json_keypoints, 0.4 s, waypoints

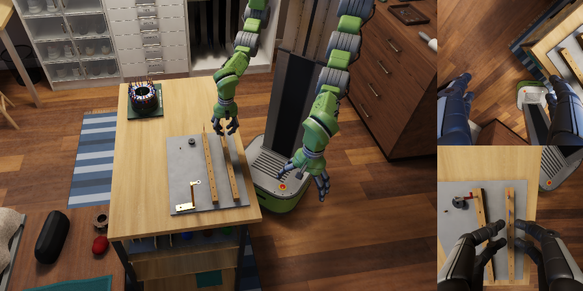R 516 -48 939, 0 0 -100, -69 72 0, 14, tips 18 -15 146, 18 15 146, -18 15 146, -18 -14 146. L 654 346 1038, 0 0 -100, 0 -100 0, 126, tips 18 74 147, 18 -74 147, -18 -74 147, -18 74 147. Base. Camera 1329 492 1908, -55 -39 -74, -58 82 0
{"right": {"points": [516.0, -48.2, 1059.0, 527.8, -60.0, 939.0, 504.3, -35.6, 939.1], "thumb": [18.5, -15.2, 146.4], "index": [18.4, 14.6, 146.5], "middle": [-18.4, 14.5, 146.2], "ring": [-18.4, -14.4, 146.4]}, "left": {"points": [654.0, 346.4, 1158.3, 654.1, 273.3, 1038.4, 654.1, 419.4, 1038.3], "thumb": [18.4, 74.0, 146.6], "index": [18.4, -74.1, 146.5], "middle": [-18.4, -74.1, 146.5], "ring": [-18.4, 74.1, 146.5]}, "base": [0.0, 0.0, 0.000]}

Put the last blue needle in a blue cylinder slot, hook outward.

{"right": {"points": [514.7, -50.1, 1042.1, 523.3, -58.8, 922.1, 506.3, -41.0, 922.1], "thumb": [18.5, -11.2, 146.4], "index": [18.4, 9.6, 146.5], "middle": [-18.4, 10.5, 146.2], "ring": [-18.4, -9.2, 146.4]}, "left": {"points": [654.2, 346.0, 1158.4, 654.3, 273.1, 1038.3, 654.3, 419.2, 1038.4]}, "base": [-0.1, 0.0, 0.000]}
